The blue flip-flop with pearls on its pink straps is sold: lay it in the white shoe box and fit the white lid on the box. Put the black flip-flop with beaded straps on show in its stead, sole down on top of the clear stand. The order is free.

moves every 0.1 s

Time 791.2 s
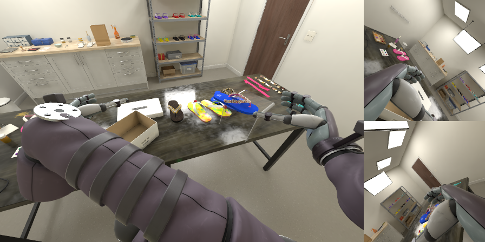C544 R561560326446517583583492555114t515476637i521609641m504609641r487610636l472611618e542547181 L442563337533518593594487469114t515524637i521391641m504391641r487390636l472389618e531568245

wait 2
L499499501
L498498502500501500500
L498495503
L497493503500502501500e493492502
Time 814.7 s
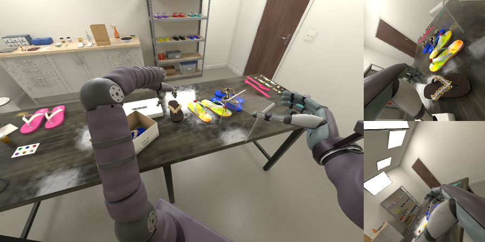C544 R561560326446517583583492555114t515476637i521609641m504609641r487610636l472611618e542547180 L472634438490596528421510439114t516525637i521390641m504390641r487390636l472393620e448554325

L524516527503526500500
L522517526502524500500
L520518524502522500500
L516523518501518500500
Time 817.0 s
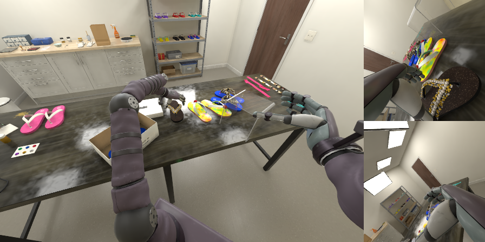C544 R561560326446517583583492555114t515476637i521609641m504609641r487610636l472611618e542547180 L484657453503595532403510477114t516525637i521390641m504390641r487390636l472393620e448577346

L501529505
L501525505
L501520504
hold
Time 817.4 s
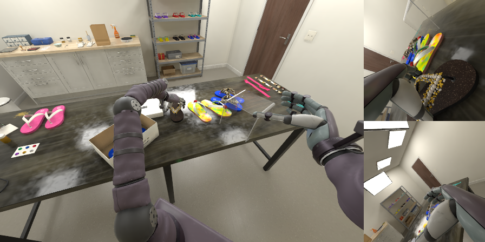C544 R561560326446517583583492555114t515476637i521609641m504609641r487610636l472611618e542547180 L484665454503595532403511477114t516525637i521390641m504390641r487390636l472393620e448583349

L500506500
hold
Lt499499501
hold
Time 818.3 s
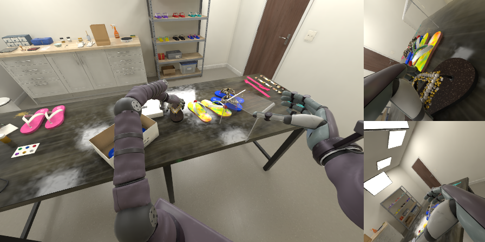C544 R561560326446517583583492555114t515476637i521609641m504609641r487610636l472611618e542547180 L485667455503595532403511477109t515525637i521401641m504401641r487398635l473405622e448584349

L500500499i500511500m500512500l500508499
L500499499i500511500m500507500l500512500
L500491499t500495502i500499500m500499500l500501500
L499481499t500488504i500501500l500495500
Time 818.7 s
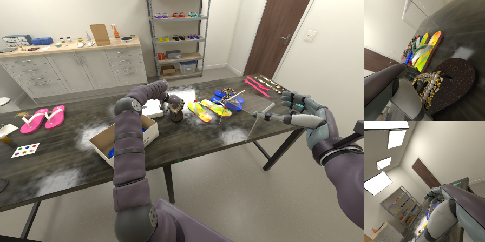C544 R561560326446517583583492555114t515476637i521609641m504609641r487610636l472611618e542547180 L485667455503595532403510477102t515526637i521408641m504408641r487396636l473414621e448584349

L500470499t500482506i499505500m500501500r500501500
L501465499i499509500m500505499l500498500
L501472498t500487504i500514500m500510499r501503500l500503500
Lr501504500
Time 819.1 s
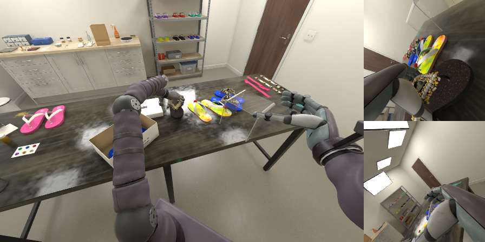C544 R561560326446517583583492555114t515476637i521609641m504609641r487610636l472611618e542547180 L484659455503595532403511477093t515515641i520408641m505407641r487395636l473408621e449580348

Lt499491502i500510499r501504500
Lr501505500
hold
Lt499491502i500508500m499509499r500505500l500503500
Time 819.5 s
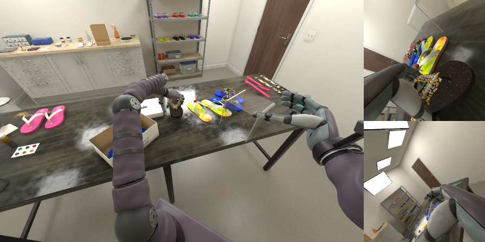C544 R561560326446517583583492555114t515476637i521609641m504609641r487610636l472611618e542547180 L484657455503595532403511477085t515512641i521414640m505411641r488398636l473412621e449580347

L501496499
L500484499r500505500l500503500
L501470499
L504453497r501505500
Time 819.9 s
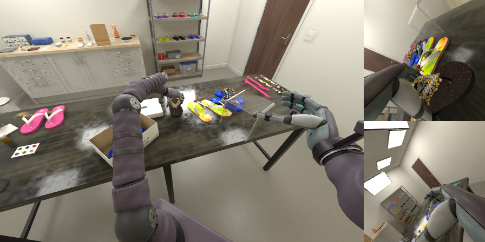C544 R561560326446517583583492555114t515476637i521609641m504609641r487610636l472611618e542547180 L484654455503595532403511477082t515512641i520417640m504413641r487401636l473415621e449579347

L511443494
L525442489500501500500
L539447484
L550454479
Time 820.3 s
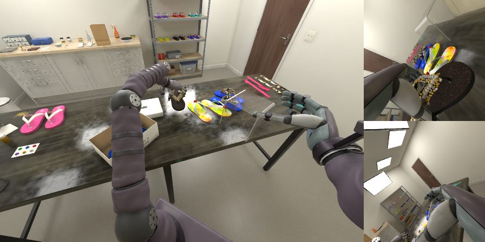C544 R561560326446517583583492555114t515476637i521609641m504609641r487610636l472611618e542547180 L490637452503595532403511477081t515512641i521418640m504414641r487402636l473415621e452572343

L556458477i501504500r500505500
L558460475500501500500
L559461475
L560462475
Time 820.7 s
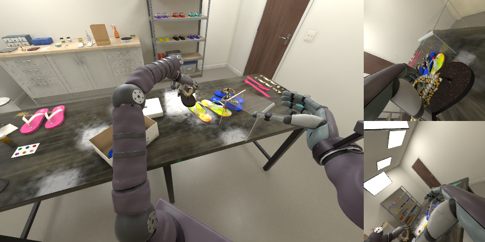C544 R561560326446517583583492555114t515476637i521609641m504609641r487610636l472611618e542547180 L508625446503595532403511478080t515511642i521418640m504414641r487403636l473415621e458564338

L560462475501501500500t499491501i500504500m500507499l500502500
L560462475
L560462475501501500500
L560464475500501500500t499492501i500505500m500508499r500505500l500502500
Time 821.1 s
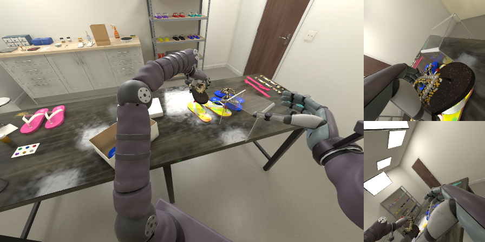C544 R561560326446517583583492555114t515476637i521609641m504609641r487610636l472611618e542547180 L526614439503594533403511479075t515508642i521420640m504416641r487405636l473417621e465559333

L562467475t500491500l500503500
L564476474500501500500
L566484473t500490500i500505499m500507498r500504500l500502500
L568492472t499488501m500507499l500502500
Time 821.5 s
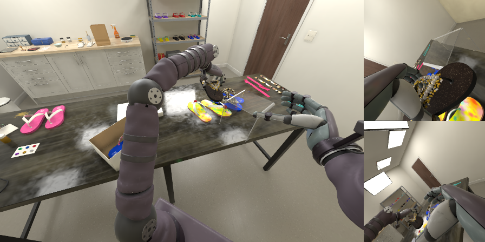C544 R561560326446517583583492555114t515476637i521609641m504609641r487610636l472611618e542547180 L543606432503595532403510480073t515508641i521422641m504418641r487407636l473420621e474557331

L569496472501501500500
L569497472
L568498472501502500500
L567498473t499487501m500506499r500504500l500502500
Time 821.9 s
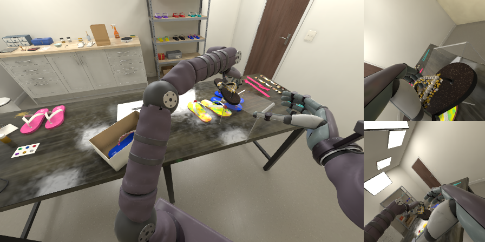C544 R561560326446517583583492555114t515476637i521609641m504609641r487610636l472611618e542547180 L567605423504594533402510481071t515508640i521423640m504420641r487407636l473421621e486557329

L564499474
L560500475500501500500i500503501l500501500
L554501477
L546504481
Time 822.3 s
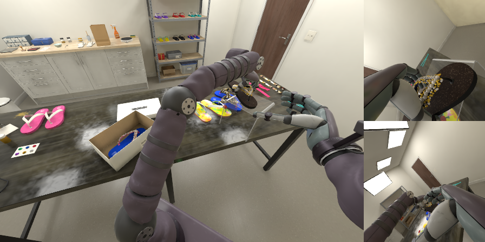C544 R561557324447517583584492554114t515476637i521609641m504609641r487610636l472611618e540544179 L587602414504595532402510483070t515507640i521424641m504420641r487407636l473421621e498558326

L537507484
L525507489
hold
hold
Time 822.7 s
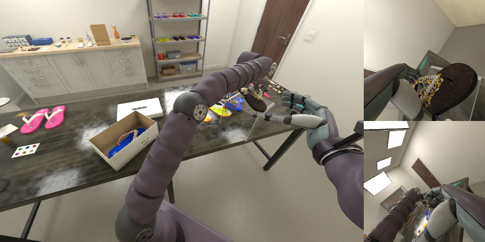C544 R561557324447517583584492554114t515476637i521609641m504609641r487610636l472611618e540544179 L597604410504595532402510483070t515507640i521424641m504420641r487407636l473421621e504561325

hold
L499498499500501499500t499487501i501504500r501504500
hold
hold
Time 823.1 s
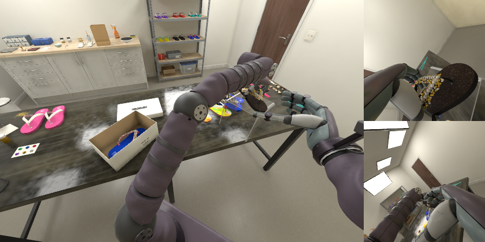C544 R561557324447517583584492554114t515476637i521609641m504609641r487610636l472611618e540544179 L598604410505594532402510484070t515507640i521424641m504421641r487408636l473422621e504561325

hold
L499510499
L499520499
L499525499
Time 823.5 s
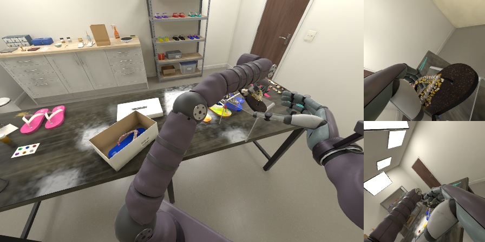C544 R561557324447517583584492554114t515476637i521609641m504609641r487610636l472611618e540544179 L598606410505595532402511484070t515507640i521424641m504421641r487408636l473422621e504561325

L499523499
L499515499
hold
Lt500484501i499506498m500506498r501502499l500501500
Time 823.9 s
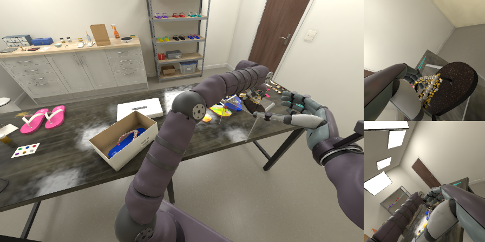C544 R561557324447517583584492554114t515476637i521609641m504609641r487610636l472611618e540544179 L598612410505595532402511484070t516508640i521424641m504420641r487407637l473422621e503561326

hold
hold
hold
Lt500487501i500505500m500504499r501502500
Lt500496501i500502500m500501500r500501500
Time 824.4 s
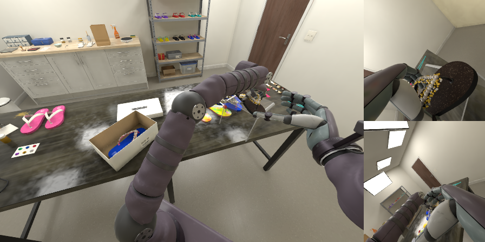C544 R561560326446517583583492555114t515476637i521609641m504609641r487610636l472611618e542547180 L597616412505595532402511483072t516509640i521423640m504421641r487406636l473423621e503564327

Lt500501500i500499500m500499500r500499500l500499500
L499500499t499503500i500496500m500497500r500497500l500496500
Lt500504500i500494500m500495499r500495500l500494500
Lt500513497i500471500m500481500r501488499l500476500
Lt500514496i500460499m500468498r502487499l500473499
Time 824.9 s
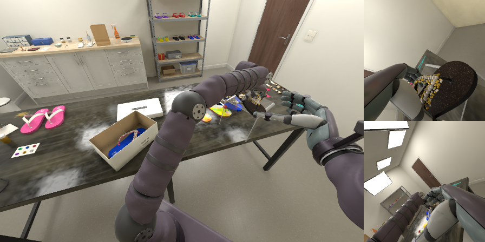C544 R561560326446517583583492555114t515476637i521609641m504609641r487610636l472611618e542547180 L596616412505594532402511483088t516517639i520415640m504411641r487398636l473411622e503564327

Lt500509498i501463497m500469497r501489500
Li500492500m500489499r500497500l500494498
Lt500499501i500506502m500503501l500497498
L499498499i500509502r500502500
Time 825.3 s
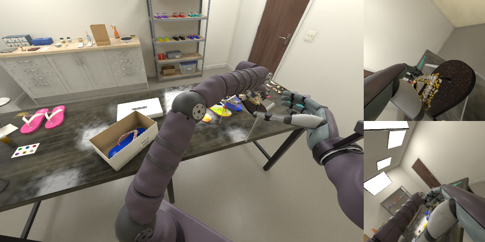C544 R561557324447517583584492554114t515476637i521609641m504609641r487610636l472611618e540544179 L598613410505595532402511484114t516526637i521386640m504387640r487389635l472393620e503561326

L499493498t499498501i500505501
L499487497m500501500
L499477494
L498470492
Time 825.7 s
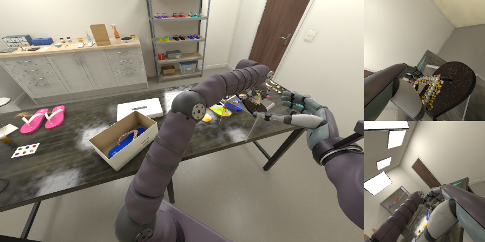C544 R561557324447517583584492554114t515476637i521609641m504609641r487610636l472611618e540544179 L598610409505594532402511484114t515524637i521391641m504390641r488390636l472394620e503560325

L494464488
L489460485
L485459482
L483463481
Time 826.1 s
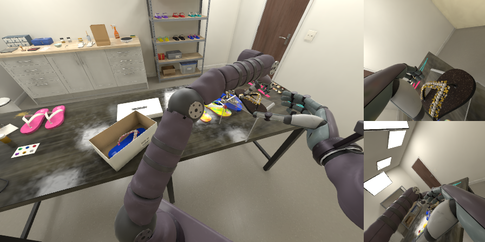C544 R561557324447517583584492554114t515476637i521609641m504609641r487610636l472611618e540544179 L595599405505594532402511484114t515524637i521391641m504390641r488390636l472394620e500556322

L486473486
hold
hold
hold
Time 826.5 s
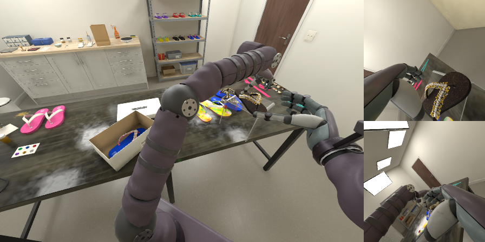C544 R561560326446517583583492555114t515476637i521609641m504609641r487610636l472611618e542547181 L591595405505594532402511483114t515524637i521391641m504390641r488390636l472394620e497555321

hold
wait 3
L498500499
hold
hold
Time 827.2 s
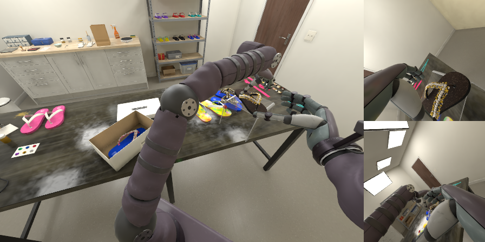C544 R561557324447517583584492554114t515476637i521609641m504609641r487610636l472611618e540544179 L592592402505595532402511484114t515524637i521391641m504390641r488390636l472394620e497552320

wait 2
Lt506497501i500497499
Lt534476504i502486495m500491500r500496500l499495497
Lt564439492i504466484m500472497r499487498l498492496
Lt562406468i505464480m500456489r497470491l493482488
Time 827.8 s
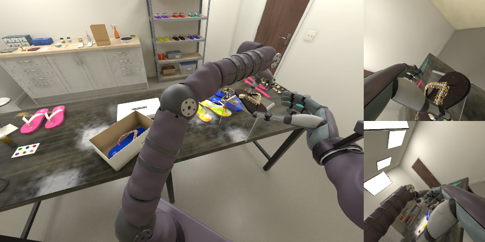C544 R561560326446517583583492555114t515476637i521609641m504609641r487610636l472611618e542547180 L591596404505595532402511483108t555498640i523373634m504377641r487384635l472391619e497555321

Lt521394448i504474482m500460483r496466486l489475480
Lt481419454i502487489m500475484r496472485l489480482
Lt471457476i501490490m500487488r497483487l493488488
Lt484486492m500492492r499490491
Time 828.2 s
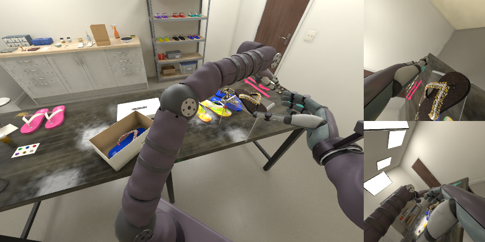C544 R561560326446517583583492555114t515476637i521609641m504609641r487610636l472611618e542547180 L591595404505595532402511483034t573390587i527346616m504336623r483347620l461370604e497555321

Lt493496499m500495495r499493493l499496495
Li497514513m500513512r502512511l507508507
Lt498499500i497514513m499515514r503515513l511509509
Li497515512m499516514r503515513l510511509
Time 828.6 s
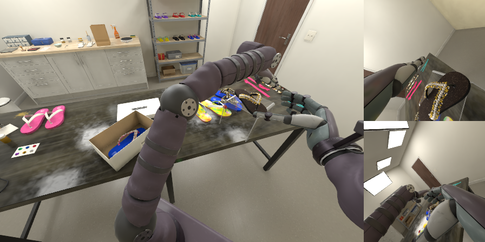C544 R561560326446517583583492555114t515476637i521609641m504609641r487610636l472611618e542547180 L591596404505595532402511483023t562382584i525349619m504338625r483348620l464375608e497555321

Li498516511m499517512r502517511l505511508
Li499516510m500518511r501517510
Li499517509m500516509r501514507l501508505
Li499517507m500512505r501510504l501505503
